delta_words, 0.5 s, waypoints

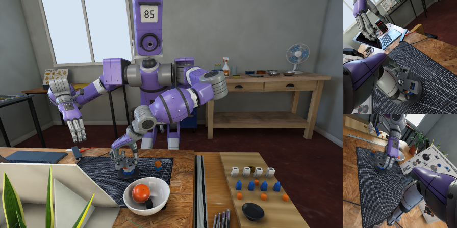R -408 308 711, -1 100 0, 63 1 -77, 96, tips 15 -12 123, 21 106 124, 4 106 125, -13 107 122. L -200 404 638, 0 100 0, 97 0 -22, 62, tips 15 -9 124, 24 -85 125, 7 -85 125, -10 -41 63. Base. Camera 479, -1 32 95, 100 4 0

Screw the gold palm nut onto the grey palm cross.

R right 0t500500500i500500500m500500500r500500500 L right 4 up 13 ccw 1 close 1t500500500m500500500r500501503 B500500500
